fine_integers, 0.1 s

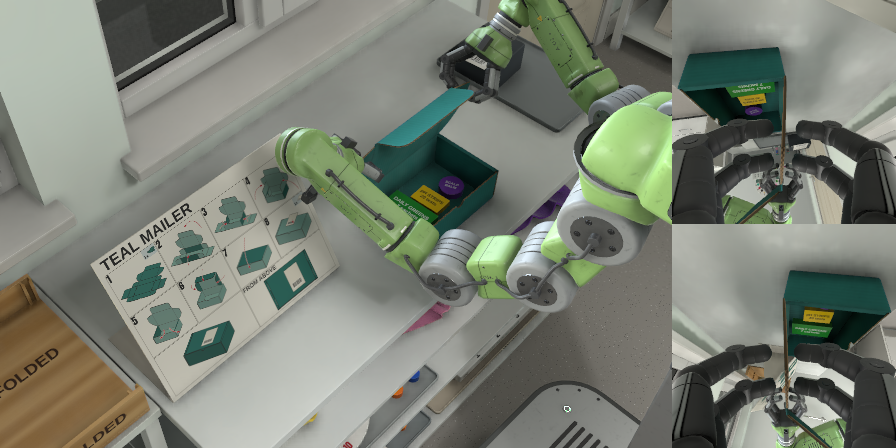R 596 -134 187, 11 67 -73, -98 -4 -18, 19, tips 18 -18 131, 18 17 130, -18 17 130, -18 -16 130. L 587 155 186, 15 -66 -73, 98 3 17, 19, tips 18 18 131, 18 -17 131, -18 -17 131, -18 16 130. Base. Camera -213 980 1370, 47 -45 -76, -69 -72 0
59625,-13419,18680,-18325,16489,5228,1925,1843,-1817,13052,1842,1708,13044,-1842,1709,13040,-1842,-1621,13027,58675,15456,18641,17650,17057,-4982,1926,1843,1780,13063,1842,-1746,13071,-1842,-1718,13062,-1842,1594,13035,0,0,0

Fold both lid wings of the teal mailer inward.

59677,-13089,18293,-17985,16672,5147,1221,1843,-1498,13051,1842,1210,13042,-1842,1210,13038,-1842,-1115,13025,58739,15080,18250,17392,17173,-4889,1250,1843,1514,13060,1842,-1246,13069,-1842,-1220,13060,-1842,1095,13032,-1,-2,1
